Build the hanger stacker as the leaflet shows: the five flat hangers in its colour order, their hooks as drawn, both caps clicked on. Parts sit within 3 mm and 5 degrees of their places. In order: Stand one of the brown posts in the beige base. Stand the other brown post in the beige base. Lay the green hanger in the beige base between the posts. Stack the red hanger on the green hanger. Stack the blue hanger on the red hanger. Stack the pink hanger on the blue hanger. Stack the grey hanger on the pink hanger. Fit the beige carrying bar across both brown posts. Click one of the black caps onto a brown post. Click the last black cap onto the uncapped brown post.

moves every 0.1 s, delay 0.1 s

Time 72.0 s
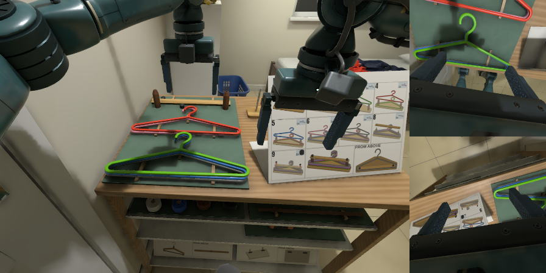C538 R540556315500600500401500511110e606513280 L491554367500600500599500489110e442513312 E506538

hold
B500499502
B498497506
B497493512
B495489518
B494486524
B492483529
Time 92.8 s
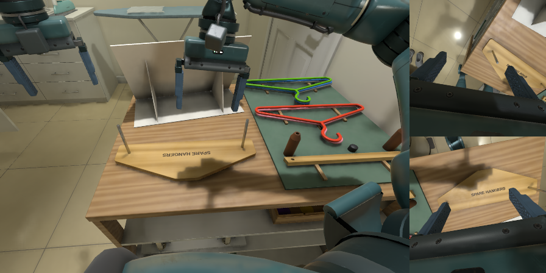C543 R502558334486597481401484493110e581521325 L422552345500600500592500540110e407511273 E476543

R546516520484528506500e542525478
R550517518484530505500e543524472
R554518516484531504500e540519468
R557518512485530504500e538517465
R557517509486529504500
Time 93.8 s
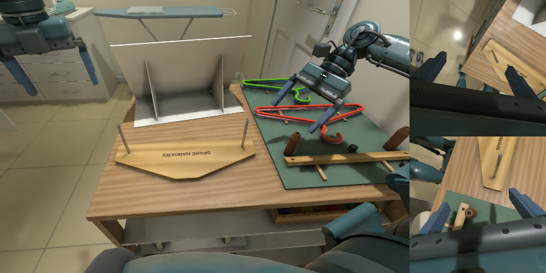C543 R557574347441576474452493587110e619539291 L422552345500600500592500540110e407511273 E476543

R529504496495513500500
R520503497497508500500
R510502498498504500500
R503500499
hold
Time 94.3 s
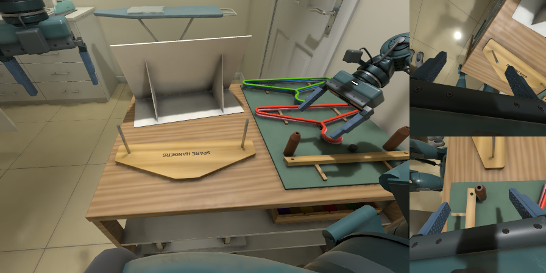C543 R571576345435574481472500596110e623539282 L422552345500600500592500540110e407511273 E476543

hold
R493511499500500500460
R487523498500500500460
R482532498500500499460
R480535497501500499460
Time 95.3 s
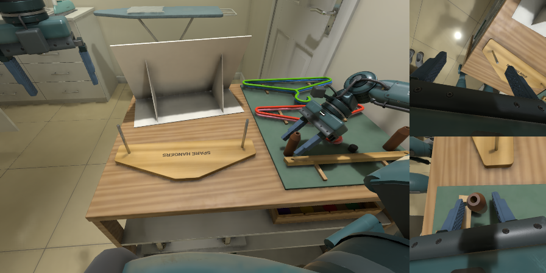C543 R559597343436574481472500596048e622539284 L422552345500600500592500540110e407511272 E476543

R499503500
hold
hold
R500500500500500500460
R500500500500500500460
R500500500500500500460
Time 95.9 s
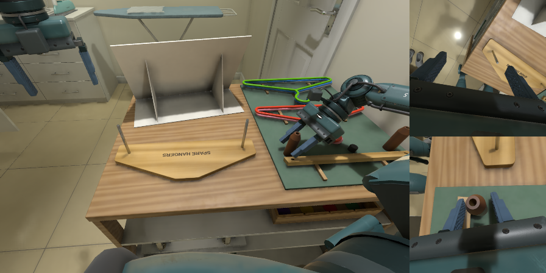C543 R558598343436574482472500596043e622539285 L422552345500600500592500540110e407511273 E476543

R500500500500500500466
hold
hold
R500493500 L500500497
R500482500 L501500492
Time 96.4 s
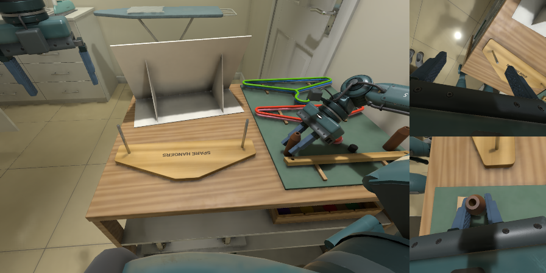C543 R558598343436574482472500596026e622539285 L422552345500600500592500540110e407511273 E476543

R497472500500501500500 L501500483
R492467500 L502500473
R480467500500503500500 L503499464
R465471499500506500500 L503499458e470494469
R454473499500507500500 L503500453e471494466
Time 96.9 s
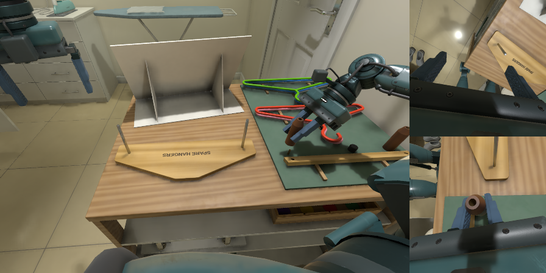C543 R554584342436575483475500597026e622539284 L423552334499600500592500540110e397510264 E476543

R450475499500508500500 L504500449e473496465
R449478499500509501500 L504500449e476498466
R447482498500509501500 L504500451
R446485498500508500500 L503500455
R445488498500508500500 L503500461
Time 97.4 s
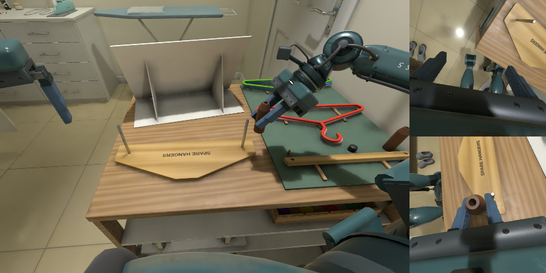C543 R528572341434575493489500599026e618539293 L425553307500600501592500540110e383509246 E476543

R445491498500509500500 L503500469
R445493498500509500500 L502500479
R445494498500509500500 L501500488
R445496499500509500500
R445497498500509500500e459492533 Le500501500
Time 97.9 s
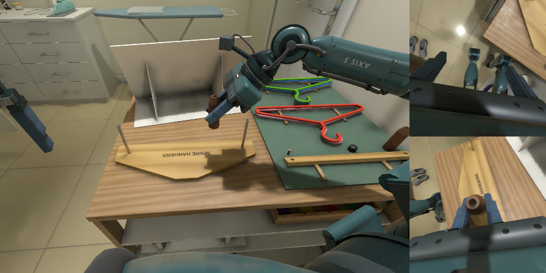C543 R498567340434575503505500600026e604539312 L426553293500600500592500540110e378510236 E476543

R445497498500509501500e456489530
R445496498501509500500 Le501497499
R445496499500509500500
R449497499500508500500
R456498499500507500500
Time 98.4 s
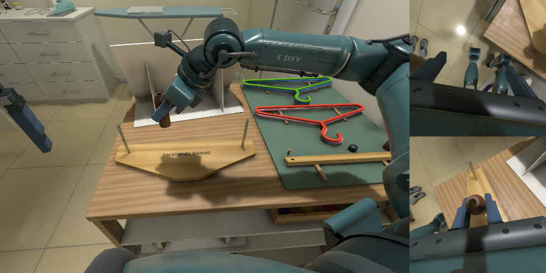C543 R468565339435575514520500598026e578533328 L426552292500600500592500540110e378509236 E476543

R469498500500505500500
R486499500
hold
hold
hold
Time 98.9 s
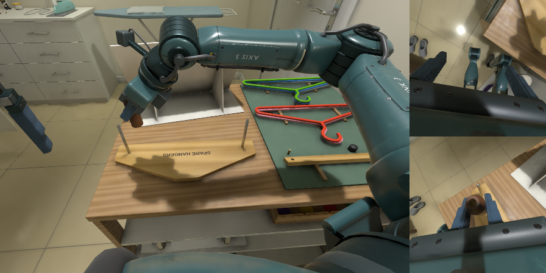C543 R454564338436575518527500596026e564531332 L426552292500600500592500540110e378509236 E476543

R491501503500500501500
R482502506
R475503508
R472504509
R475506508
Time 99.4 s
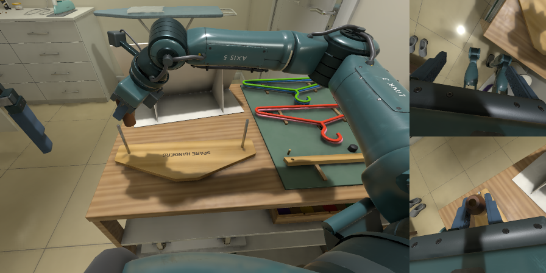C543 R447565340436575518527500596026e558532333 L426552292500600500592500540110e378509236 E476543

R481508506
R490509504
R496509501
R500509500
R500509500
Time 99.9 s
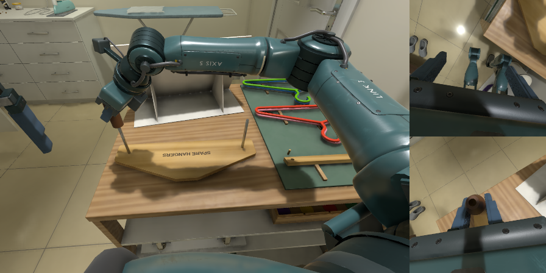C543 R439569343436574518527500596026e550534334 L426552292500600500592500540110e378509236 E476543

R500506500
hold
hold
hold
R501513500
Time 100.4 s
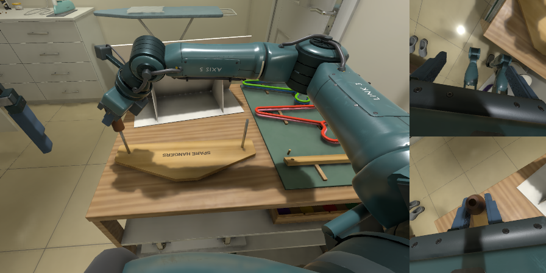C543 R439572343436574518527501596026e550535334 L426552292500600500592500540110e378509236 E476543

R501526500
R500535500
R500536500e499514500
R500536500
R501532500
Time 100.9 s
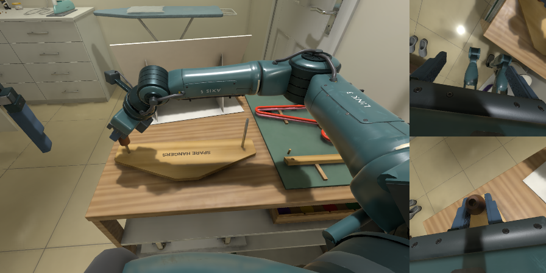C543 R439586343436574518527501596026e550541334 L426552292500600500592500540110e378508236 E476543

R501525499
R501517499
R501508500
R501503500500500499518
hold
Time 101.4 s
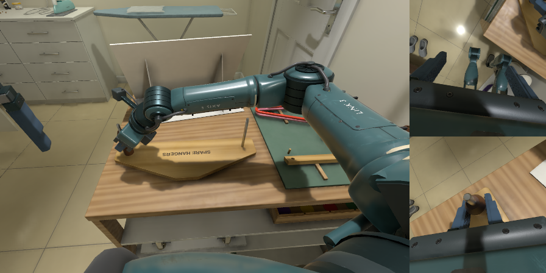C543 R439595343435574518527501596026e550546334 L426551293500600500592500540110e378508236 E476543

hold
hold
hold
hold
R506490498
R514480497500501500500
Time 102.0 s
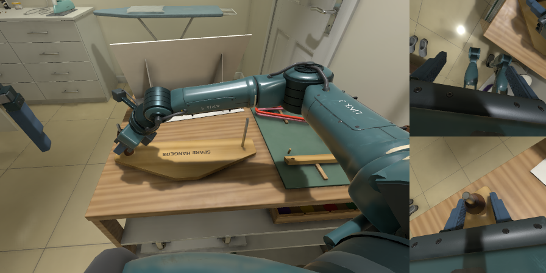C543 R439596343436574518527500596044e550547334 L426552292500600500592500540110e378508236 E476543

R523472499500503500500
R529471503500506500503
R537476511500512500500
R544481520500518500500e535488495
R548484525500522500500e536487492
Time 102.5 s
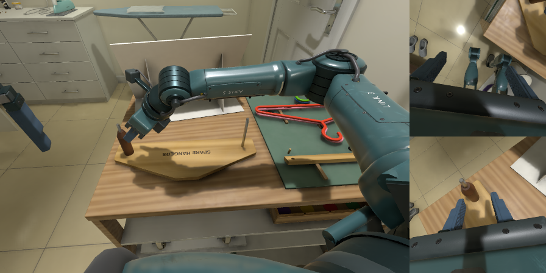C543 R452583344438574525537500593047e562540333 L426552293500600500592500540110e378508236 E476543

R549485527500523500500
R550486527499524499500
R550485527500524499500 L500499500
R550485526500523499500
R551486525500523500500e524494488
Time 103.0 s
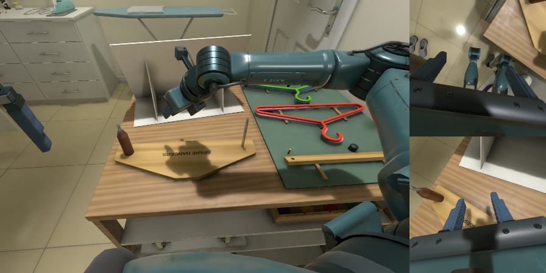C543 R479575358454574548572500569047e580536328 L426552292500600500592500540110e378509236 E476543

R552487523500524500500e524493487
R554488521500525499500e520495488
R556490518500526499500e521497487
R557491515500527499500
R558494511500527499500
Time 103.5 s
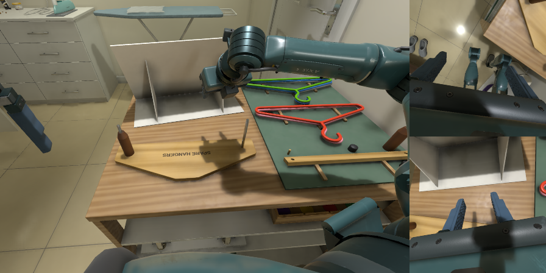C543 R508569371480575563595500530047e593534321 L426552292500600500592500540110e378509236 E476543

R558495508500527499500
R559496504501528499500
R559498500501528500500
R559501497500528500500
R560502494499529499500
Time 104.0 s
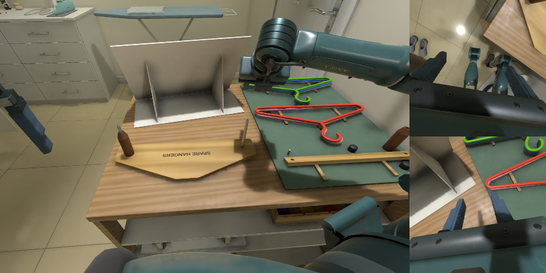C543 R540566374514574565598500479047e603535313 L426553292500600500592500540110e378509236 E476543

R559503492500529499500
R558503491500528499500
R558504490500528499500
R558504489500528500500
R557504488500528500500
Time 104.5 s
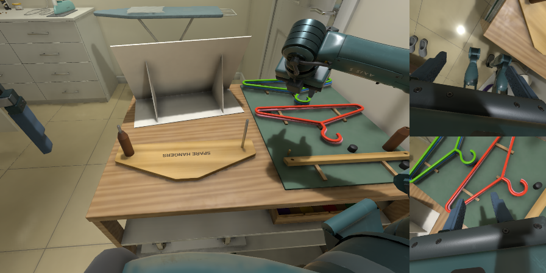C543 R572568370545575549573500432047e611537304 L426553292500600500592500540110e378509236 E476543

R556505487500527499500
R556506485500526499500
R555506484500526500500
R554507482500526500500
R553509481500525499500
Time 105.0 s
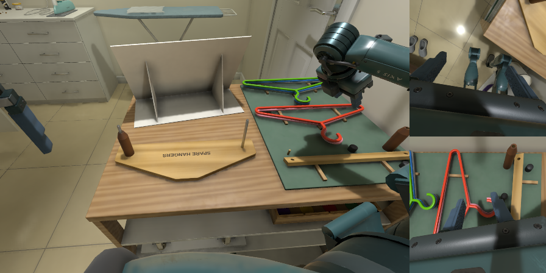C543 R602571363563575521531500405047e617539295 L426553292500600500592500540110e378509236 E476543

R552510480500523499500
R549510479500521500500e507503484
R541509481500518500500e506504488
R531506486500514500500e503503492
R517503493500508499500
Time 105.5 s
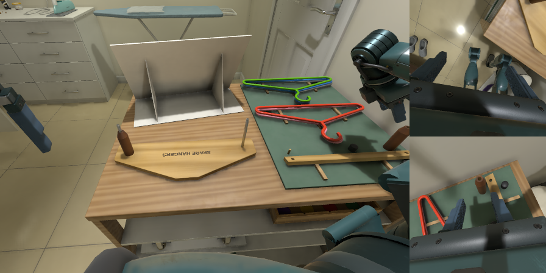C543 R629575353566575493490500401047e621539286 L426552292500600500592500540110e378509236 E476543

R506501498
R500500500500500500500
hold
R500502500
R505511500
R511522499
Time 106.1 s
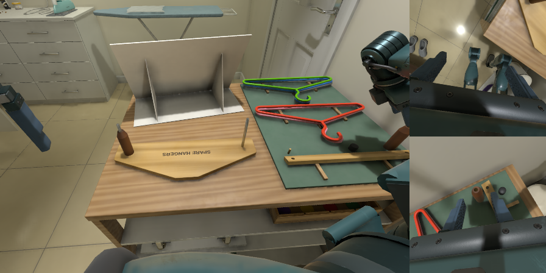C543 R633576351565575488483500402047e622539285 L426551292500600500592500540110e378508236 E476543

R516531499
R518534499
R517530499
R514524498
R510518498
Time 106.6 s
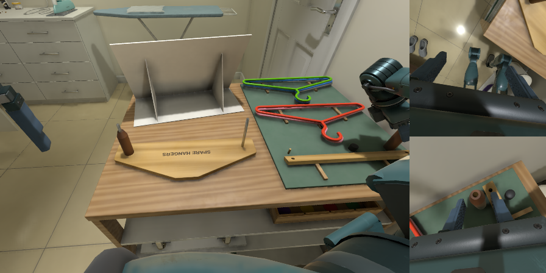C543 R641591350565575488483499402047e622539284 L426551292500600500592500540110e378508236 E476543

R508513499
R505507499
hold
hold
hold
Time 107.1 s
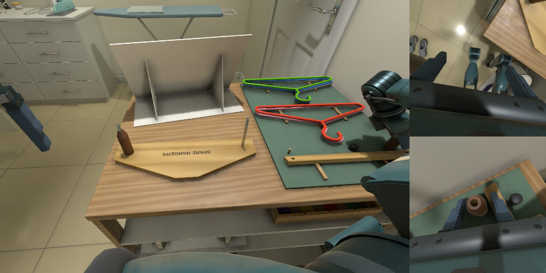C543 R645597350565575488483499402047e622539284 L426551292500600500592500540110e378508236 E476543

hold
R500500500500500500460
R500500500500500500460
R500500500500500500460
R500500500500500500462
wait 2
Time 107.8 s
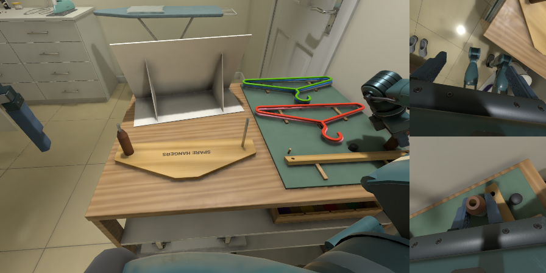C543 R645597350565575488483500401026e622539284 L426551292500600500592500540110e378508236 E476543

R500498500
R500489500
R499478501
R494471502500497500500
R488469505500493500500
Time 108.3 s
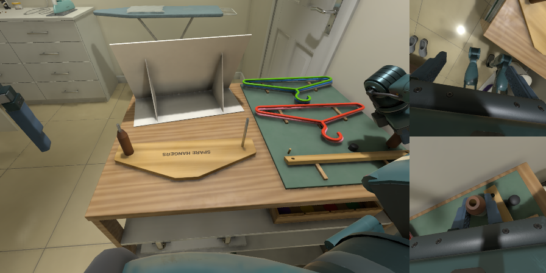C543 R645593350565575488483500401026e622539283 L426551292500600500592500540110e378508236 E476543

R475474512500484500500
R461479518500476500500
R453482521500472500500
R451483522500471500500
R450485520500470500500
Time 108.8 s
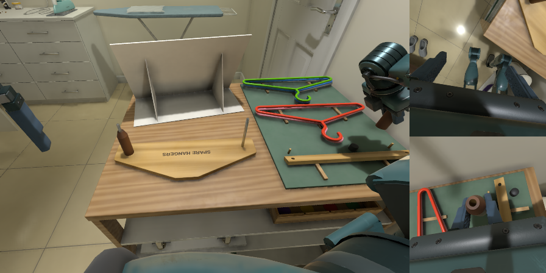C543 R629579357566575511516500401026e623538281 L426551292500600500592500540110e378508236 E476543

R451486517499469500500
R453487512499469501500e502503498
R455489507500469501500e503503494
R457491503500469501500e504502492
R458492500500469501500
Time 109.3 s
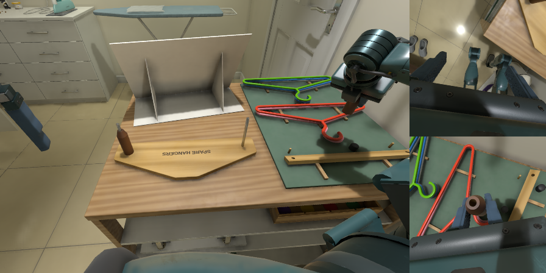C543 R603571364550574545567499426026e623538281 L426551292500600500592500540110e378508236 E476543

R459494497500469501500
R459494495500469501500
R460495493500469501500
R461496491500469501500
R462496488500469500500
